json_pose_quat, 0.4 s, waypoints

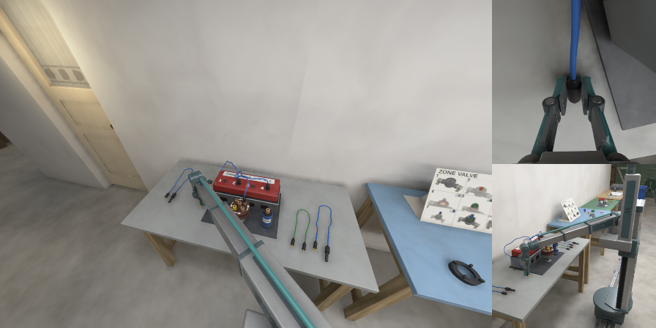R 638 641 20, 2 -1 -100, -34 -94 0, 17. Base. Camera 38 191 901, 76 19 -63, 25 -97 0
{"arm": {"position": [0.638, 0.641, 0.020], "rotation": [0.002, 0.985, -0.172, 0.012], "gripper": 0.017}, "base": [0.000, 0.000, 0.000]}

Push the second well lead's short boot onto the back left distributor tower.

{"arm": {"position": [0.615, 0.586, 0.144], "rotation": [0.032, 0.966, -0.143, 0.213], "gripper": 0.000}}
